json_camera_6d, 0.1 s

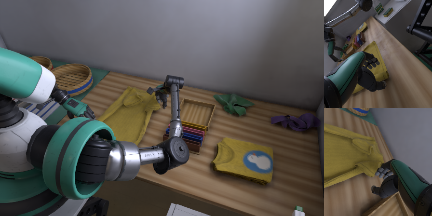R 0 -22 1227, 2 74 67, -40 -61 68, 34, tips 15 22 124, 21 71 126, 4 71 125, -12 72 122, -27 74 109. L -358 83 1139, 14 78 61, -91 -13 38, 55, tips 15 -11 125, 21 -82 125, 4 -82 125, -13 -83 122, -27 -85 109. Base. Camera 1680, -3 -76 -65
{"right": {"position": [0.000, -0.022, 1.227], "rotation": [-0.916, 0.284, -0.282, -0.400, -0.611, 0.683], "gripper": 0.034, "thumb": [0.015, 0.022, 0.124], "index": [0.021, 0.071, 0.126], "middle": [0.004, 0.071, 0.125], "ring": [-0.012, 0.072, 0.122], "little": [-0.027, 0.074, 0.109]}, "left": {"position": [-0.358, 0.083, 1.139], "rotation": [-0.381, 0.609, -0.696, -0.914, -0.134, 0.383], "gripper": 0.055, "thumb": [0.015, -0.011, 0.125], "index": [0.021, -0.082, 0.125], "middle": [0.004, -0.082, 0.125], "ring": [-0.013, -0.083, 0.122], "little": [-0.027, -0.085, 0.109]}, "base": [0.000, 0.000, 0.000]}

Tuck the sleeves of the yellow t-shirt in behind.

{"right": {"position": [0.000, -0.022, 1.227], "rotation": [-0.916, 0.284, -0.283, -0.400, -0.611, 0.683], "gripper": 0.034, "thumb": [0.015, 0.022, 0.124], "index": [0.021, 0.071, 0.126], "middle": [0.004, 0.071, 0.124], "ring": [-0.012, 0.072, 0.122], "little": [-0.027, 0.074, 0.109]}, "left": {"position": [-0.357, 0.093, 1.148], "rotation": [-0.404, 0.605, -0.686, -0.904, -0.149, 0.402], "gripper": 0.056, "thumb": [0.015, -0.012, 0.125], "index": [0.021, -0.082, 0.125], "middle": [0.004, -0.082, 0.125], "ring": [-0.013, -0.083, 0.122], "little": [-0.027, -0.085, 0.109]}, "base": [0.000, 0.000, 0.000]}
